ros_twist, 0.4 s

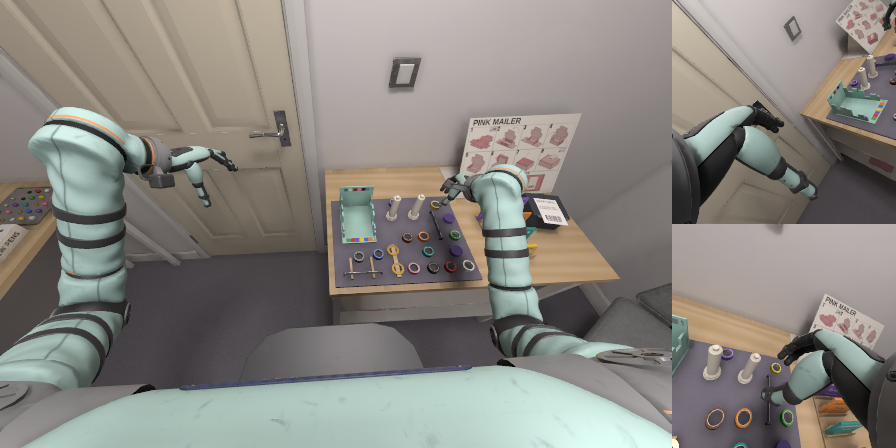R 487 -341 1021, 17 23 -96, 89 -46 4, 44, tips 13 11 105, 20 68 105, 5 68 105. L 426 220 1166, 3 -19 -98, -93 36 -10, 81, tips 13 10 103, 18 -89 104, 3 -90 105. Base. Camera 73 -4 1508, 57 -3 -82, -6 -100 0

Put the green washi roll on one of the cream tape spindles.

right_twist: {linear: {x: -0.031, y: -0.198, z: -0.087}, angular: {x: 0.28, y: -0.12, z: -0.50}}
right_gripper: {position: 0.048}
right_thumb: {thumb_x: 0.000, thumb_y: -0.005, thumb_z: 0.000}
right_index: {index_x: 0.000, index_y: 0.004, index_z: 0.000}
right_middle: {middle_x: 0.001, middle_y: 0.005, middle_z: 0.000}
left_twist: {linear: {x: -0.001, y: -0.001, z: 0.001}, angular: {x: -0.01, y: 0.00, z: 0.00}}
left_gripper: {position: 0.081}
left_thumb: {thumb_x: 0.000, thumb_y: 0.000, thumb_z: 0.000}
left_index: {index_x: 0.000, index_y: 0.000, index_z: 0.000}
left_middle: {middle_x: 0.000, middle_y: 0.000, middle_z: 0.000}
cmd_vel: {linear: {x: 0.000, y: 0.000}, angular: {z: 0.000}}
